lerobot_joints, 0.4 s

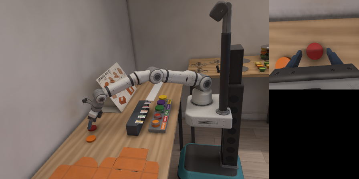R joints -39 63 39 -17 57 41, 737 475 40, 44 3 -90, 8 -100 0, 75. Torso joints 413. Base. Camera 47 1439 730, 32 -86 -39, -95 -29 -13
{"j1.pos": -38.9, "j2.pos": 63.1, "j3.pos": 38.9, "j4.pos": -17.3, "j5.pos": 57.1, "j6.pos": 41.2, "grip.pos": 69, "t1.pos": 413.4, "forward.pos": 0.0, "left.pos": 0.0, "turn_left.pos": 0.0}

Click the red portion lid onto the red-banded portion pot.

{"j1.pos": -38.8, "j2.pos": 64.1, "j3.pos": 39.9, "j4.pos": -17.6, "j5.pos": 55.2, "j6.pos": 41.8, "grip.pos": 69, "t1.pos": 413.4, "forward.pos": 0.0, "left.pos": 0.0, "turn_left.pos": 0.0}
